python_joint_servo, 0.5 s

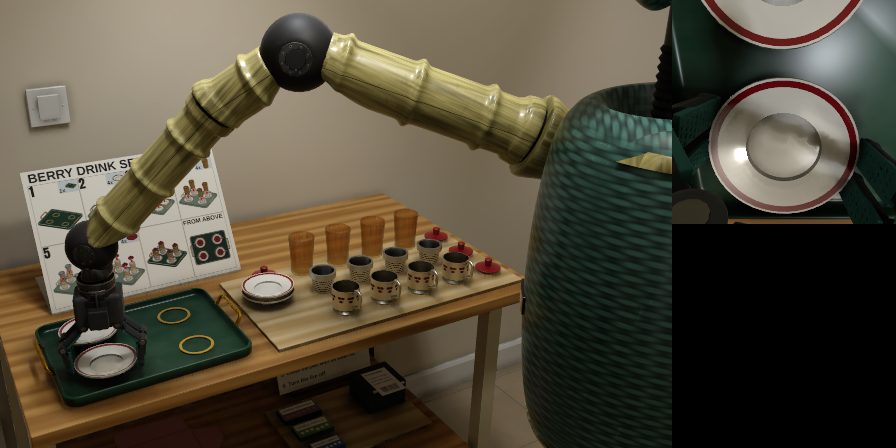R joints 115 -7 4 71 -1 -43 75, 907 -96 26, 1 0 -100, -91 -41 -1, 108. Torso joints 634. Base. Camera 269 997 809, 18 -90 -39, -98 -20 0
arm.servo_j([2.000, -0.128, 0.073, 1.243, -0.017, -0.746, 1.306])
arm.gripper.move(0.108)
torso.move(0.634)
base.move(0.000, 0.000, 0.000)

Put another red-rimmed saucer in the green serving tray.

arm.servo_j([1.994, -0.129, 0.072, 1.239, -0.017, -0.742, 1.306])
arm.gripper.move(0.112)
